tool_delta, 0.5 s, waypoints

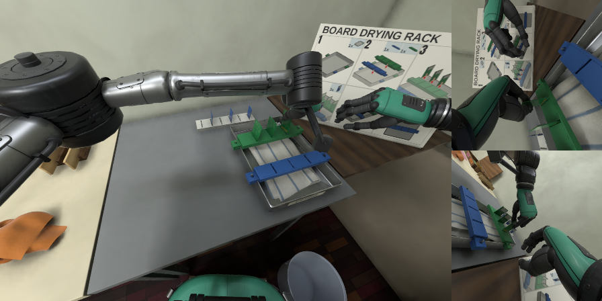R 326 265 329, -38 79 48, -77 -56 31, 20, tips 15 29 124, 23 64 125, 6 64 125, -10 40 66, -21 39 59. L 181 274 364, -20 82 54, -93 2 -38, 0, tips 15 -39 124, 17 -50 125, 7 -45 63, -10 -43 56, -22 -42 51. Base. Head 1 32. Camera 370, -1 76 65, 100 1 0

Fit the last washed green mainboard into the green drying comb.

R500500500500500500501t500500500i500500500m500500500r500500499l500500499 L499500505499500500501t506473487i505525486m500500500r500501500l501500500 B500500500
